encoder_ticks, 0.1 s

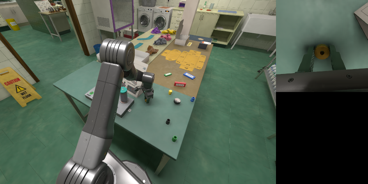R joints 71 57 73 0 50 -129, 183 -570 16, 0 0 -100, 84 -54 0, 29. Torso joints 472. Base. Head -52 45. Camera -120 -67 696, 43 -56 -71, -79 -62 0
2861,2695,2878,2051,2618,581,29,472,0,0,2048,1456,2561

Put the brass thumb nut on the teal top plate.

2861,2690,2879,2051,2623,582,0,472,0,0,2048,1456,2561
